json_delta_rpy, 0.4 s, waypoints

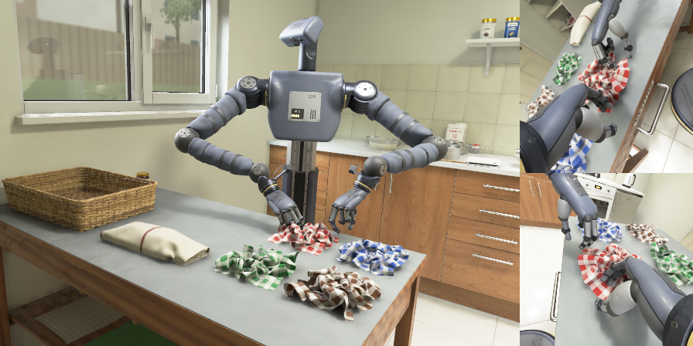R 405 -7 18, -11 38 -92, 87 49 10, 34, tips 15 20 124, 24 69 125, 6 68 125, -10 40 66, -22 39 60. L 430 149 35, -3 6 -100, -44 89 7, 32, tips 15 -23 124, 24 -70 126, 6 -70 125, -10 -40 66, -21 -39 60. Base. Camera 1678 -6 463, -97 -10 -21, -11 99 4

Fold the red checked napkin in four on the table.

{"right": {"position": {"x": 1.0, "y": 0.9, "z": -3.8}, "rotation": {"roll": 0.0, "pitch": -0.2, "yaw": -0.1}, "grip": 0.14, "thumb": {"thumb_x": 0.0, "thumb_y": 7.1, "thumb_z": 0.2}, "index": {"index_x": -1.0, "index_y": -4.6, "index_z": 0.0}, "middle": {"middle_x": 0.0, "middle_y": -3.2, "middle_z": 0.0}, "ring": {"ring_x": 0.0, "ring_y": 0.0, "ring_z": 0.2}, "little": {"little_x": 0.5, "little_y": -0.1, "little_z": -0.6}}, "left": {"position": {"x": 0.8, "y": 0.3, "z": -0.2}, "rotation": {"roll": 0.0, "pitch": 0.1, "yaw": 0.0}, "thumb": {"thumb_x": 0.0, "thumb_y": -0.1, "thumb_z": 0.0}, "index": {"index_x": 0.0, "index_y": -0.1, "index_z": 0.0}, "middle": {"middle_x": 0.1, "middle_y": -0.6, "middle_z": -0.4}, "ring": {"ring_x": 0.0, "ring_y": 0.0, "ring_z": 0.2}, "little": {"little_x": 0.7, "little_y": 0.0, "little_z": -0.8}}}
